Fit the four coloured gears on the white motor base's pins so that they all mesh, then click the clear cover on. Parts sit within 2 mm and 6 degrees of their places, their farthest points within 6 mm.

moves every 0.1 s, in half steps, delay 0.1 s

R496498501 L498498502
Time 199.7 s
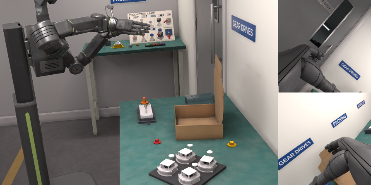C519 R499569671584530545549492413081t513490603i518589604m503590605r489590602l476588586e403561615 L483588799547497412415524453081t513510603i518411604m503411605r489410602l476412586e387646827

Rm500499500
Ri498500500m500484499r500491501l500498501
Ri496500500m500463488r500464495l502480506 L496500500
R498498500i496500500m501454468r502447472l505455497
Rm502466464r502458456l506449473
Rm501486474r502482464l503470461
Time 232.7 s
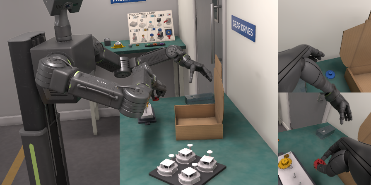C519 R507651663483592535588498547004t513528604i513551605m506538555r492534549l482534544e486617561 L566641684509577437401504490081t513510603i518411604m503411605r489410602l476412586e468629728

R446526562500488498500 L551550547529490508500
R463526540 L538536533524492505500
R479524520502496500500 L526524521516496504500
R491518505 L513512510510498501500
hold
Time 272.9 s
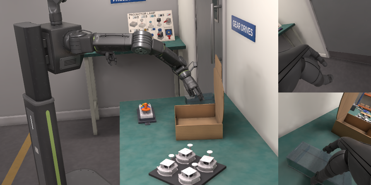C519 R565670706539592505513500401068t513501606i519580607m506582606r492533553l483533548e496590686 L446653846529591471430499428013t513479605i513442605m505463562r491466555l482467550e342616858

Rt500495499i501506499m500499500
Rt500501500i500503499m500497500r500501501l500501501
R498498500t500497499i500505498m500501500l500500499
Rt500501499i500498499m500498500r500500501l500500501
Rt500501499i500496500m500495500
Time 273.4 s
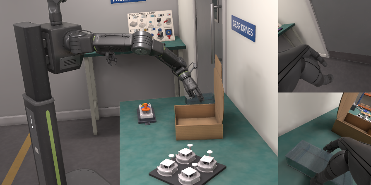C519 R565671706539592505513500401071t513499606i520583606m506581606r492534554l482533549e496590686 L446653846529591471430499428013t513479605i513442605m505463562r491466555l482467550e342616858

Rt500503500i500495500m500495500l500500501
Rt500504500i500495500m500495500
Rt500504500i500496500m500495500
Rt500504500i500495500m500495500
Rt500504500i500495500m500495500
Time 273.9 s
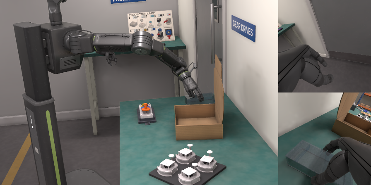C519 R565670706539592505513500401061t513502605i520577605m505575605r492534555l482533550e496590686 L446653846529591471430499428013t513479605i513442605m505463562r491466555l482467550e342616858

Rt500504500i500495500m500500499
Rt500499500i500495500m500501500
Rt500501500i500499500m500498500
Rt500514500i500494500m500492499r500500499l500500499
Rt501527497i499489499m500487497r500500497l500500498
Rt502532495i499485499m499485497l501500498
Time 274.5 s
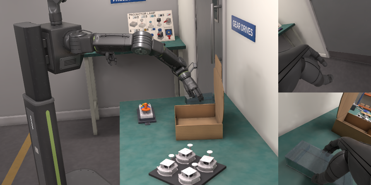C519 R565670706539592505513500401054t513505605i520572605m506572605r492534555l482533550e496590686 L446653846529591471430499428013t513479605i513442605m505463562r491466555l482467550e342616858

Rr500500497l501500498
Rt502531494i499484498m499484497l501500498
Rr500500498l500500498
Rr500500498l500500498
hold
R498492500r500500498l500500498
R498476500
R492456497500496500500
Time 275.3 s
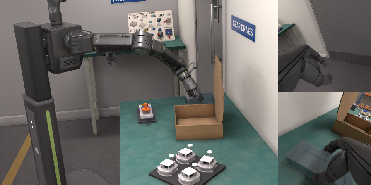C519 R565670706539592505513500401053t513506605i519571605m505571605r492533550l482533545e496590686 L446653846529591471430499428013t513479605i513442605m505463562r491466555l482467550e342616858

R475438489500484500500r499501499l500501499
R454432482500472500500
R434436476500460500500
R427444475500454500500
R423448474502452500500r500501499l500501499
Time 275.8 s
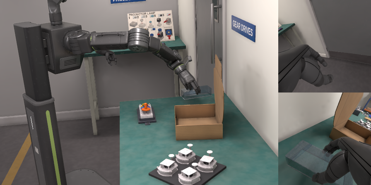C519 R559659704538592510527500404053t513506605i519571605m505571605r491534548l482534544e491584672 L446653846529591471430499428013t513479605i513442605m505463562r491466555l482467550e342616858

R422450476502452500500e422526380
R422450476500452500500e413540387
R425448475500452500500
R425448473500452500500e401544407
R423454470500452500500e393536416
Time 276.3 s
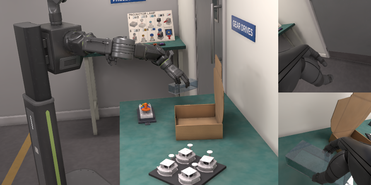C519 R542648699532592523559500419053t513506605i519571605m505571605r492535547l482535543e474588647 L446653846529591471430499428013t513479605i513442605m505463562r491466555l482467550e342616858

R422464466498452500500e388532428
R420474462498454500500e379534435
R418484460500452500500e370532444
R416492459500452500500e368524456
R415500457500452500500e365514465
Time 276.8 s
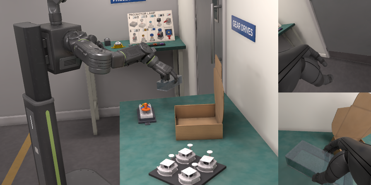C519 R525640692521592532584500445053t513506605i519571605m505571605r492535547l482535543e449596631 L446653846529591471430499428013t513479605i513442605m505463562r491466555l482467550e342616858

R417500458500452500500e368504476
R419502456502452502500e373490484
R421504452502452502500e378474491
R428508447502454500500e395456499
R436512444500456500500e413454503
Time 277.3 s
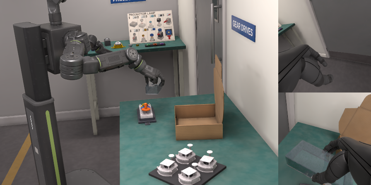C519 R507641683508592538598501479053t513506605i519571605m505571605r492535547l482535543e420597626 L446653846529591471430499428013t513479605i513442605m505463562r491466555l482467550e343616858

R448514447500462500500
R461516455500470500500
R475522471500480500500e480478502
R488524484e494486499
R495518495e502486498
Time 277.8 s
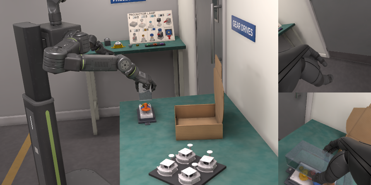C519 R496644673498592539600500505053t513506605i519571605m505571605r492535547l482535543e406589627 L446653846529591471430499428013t513479605i513442605m505463562r491466555l482467550e343616858

Re502496498
hold
hold
hold
R498514500e512486499
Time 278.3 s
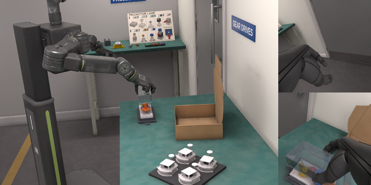C519 R496647673497592539600500507053t513506605i519571605m505571605r492535547l482535543e406588627 L446653846529591471430499428013t513479605i513442605m505463562r491466555l482467550e343616858

R500532500e521478496
R500552500e539468497
R500560500e545466495
R498556500e545476497
R496542500e532484498
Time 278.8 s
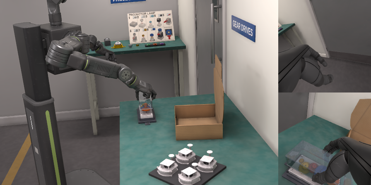C519 R496655673497592539600500507053t513506605i519571605m505571605r492535547l482535543e412583626 L446653846529591471430499428013t513479605i513442605m505463562r491466555l482467550e343617858

R496528500e518494498
R496518500500500498500e508502499
R498510500e506506501
Re502504500
hold
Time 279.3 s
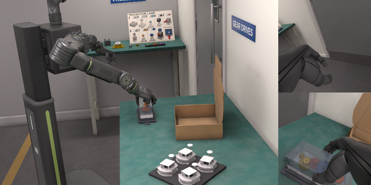C519 R496661673498592539600500507053t513506605i519571605m505571605r492535547l482535543e417582626 L446653846529591471430499428013t513479605i513442605m505463562r491466555l482467550e343616858

hold
hold
Rt502536492i499482498m501482496r500501500
R498502500t502540490i499480497m500480495
R498508500t503541489i498479497m500480495
R498512500
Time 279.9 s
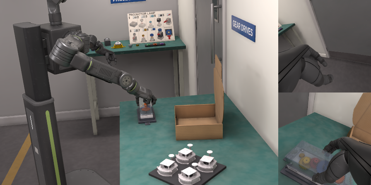C519 R496661673498592539600500507052t512506605i520571605m506571605r492536547l482535543e417582626 L446653846529591471430499428013t513479605i513442605m505463562r491466555l482467550e343617858

R498516500
R500520500
R500524500
R498528500
R498532498502500502500
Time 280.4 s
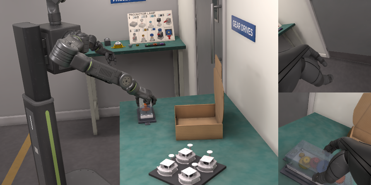C519 R496662673499592539600499507052t513506605i519571605m506571605r492536547l482535542e417583626 L445653846529591471430499428013t513479605i513442605m505463562r491466555l482467550e343616858

R504502499500500500500
R502502498502500502500
hold
hold
hold
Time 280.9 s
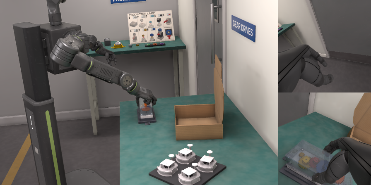C519 R496662672498593538600500508052t513505605i519570605m506570605r492536547l482535542e418582626 L446653846529591471430499428013t513479605i513442605m505463562r491466555l482467550e343617858

hold
R498502500502500500500t502536492i500483498m499483496
Rt501516499i500493500m500493499
Rt500499500i499500500m501500500
Rt500499500i499501500m500501500
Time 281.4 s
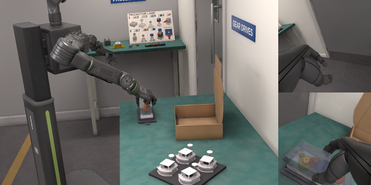C519 R496662673498592539600499507054t513505605i519571605m506571605r492536547l482535542e418581626 L446653846529591471430499428013t513479605i513442605m505463562r491466555l482467550e343617858

R496500500t500499500i500502500m500502500
R496496500t500499500i500502500m500502500
R496484500t500497500i500504500m500504500
R498466500t500492499i500509500m500509500r500499504l500499501
R499442494t500490499i501511500m500514500r500499503l500498504e481464506 L498500500
